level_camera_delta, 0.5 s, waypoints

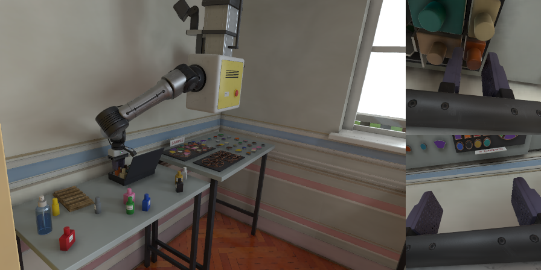R -9 56 1771, 0 100 0, -52 0 -86, 94. L -419 556 1285, 0 100 0, -55 0 -84, 28. Base. Camera 1476, 2 26 97, 100 -7 0

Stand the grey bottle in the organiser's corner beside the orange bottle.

R500500500 L500488499500501500500 B500500500
